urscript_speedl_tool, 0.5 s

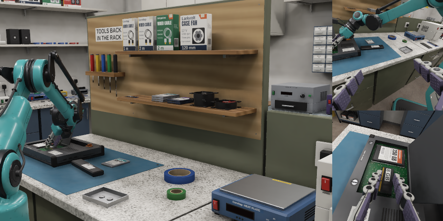R -512 412 1668, -53 66 54, 72 0 70, 29. L -699 271 1277, 93 33 15, 27 -36 -89, 116. Camera 471, 0 16 99, 100 1 0

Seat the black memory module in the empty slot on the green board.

speedl(in_tool([-0.014, -0.002, 0.011, 0.00, 0.00, 0.00]), a=5) # right
rq_move(255) # right
speedl(in_tool([0.000, 0.000, 0.000, 0.00, 0.00, 0.00]), a=5) # left
rq_move(0) # left
